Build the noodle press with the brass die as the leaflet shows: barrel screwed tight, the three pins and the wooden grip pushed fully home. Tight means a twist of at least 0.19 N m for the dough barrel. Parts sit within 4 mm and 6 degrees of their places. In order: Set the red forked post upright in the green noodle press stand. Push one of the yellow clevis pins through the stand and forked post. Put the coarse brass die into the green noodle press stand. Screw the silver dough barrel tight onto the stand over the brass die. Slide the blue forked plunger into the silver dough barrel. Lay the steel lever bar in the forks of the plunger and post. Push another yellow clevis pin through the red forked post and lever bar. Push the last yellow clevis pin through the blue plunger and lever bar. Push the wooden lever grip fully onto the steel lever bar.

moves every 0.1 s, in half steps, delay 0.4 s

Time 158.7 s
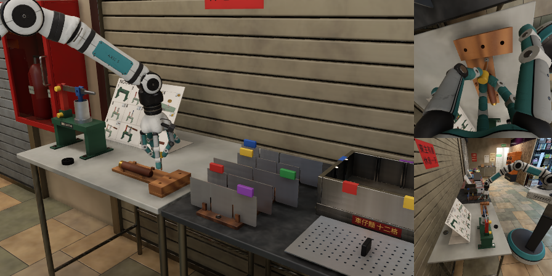C518 R450623582508600499402508516016t500485645i594469643m509513646r490514646l400467640e374503538

R433462515454436474500
R441456537460434469500
R446452556467432468500
R448450572473432469500
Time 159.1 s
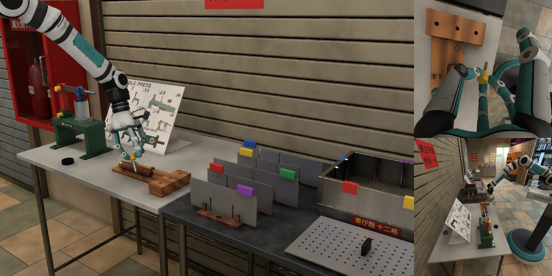C518 R428619579532588465409518462016t500485645i590471645m509513646r490514646l400467640e360493547

R446450584479432468500
R441454590484436471500
R439458589490440474500
R435462589494444477500
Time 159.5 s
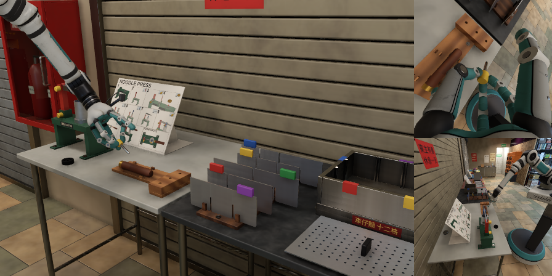C518 R419609591565570470441521422016t500485645i589471645m509513646r490514646l400467640e344486555

R431466586495448479500
R426468583497450481500
R422470580499452484500
R417472575503452484500
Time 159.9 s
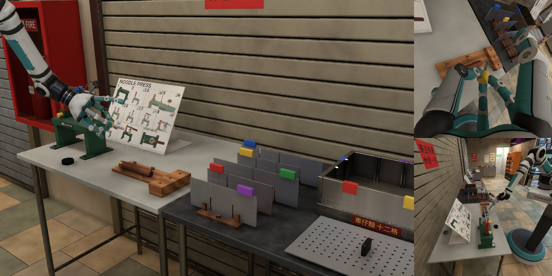C518 R404599615586551504492520402016t500485645i589471645m509513646r490514646l400467640e331482558

R411476571502452486500
R408476566502454488500
R405478561502456488500
R402480555504456490500
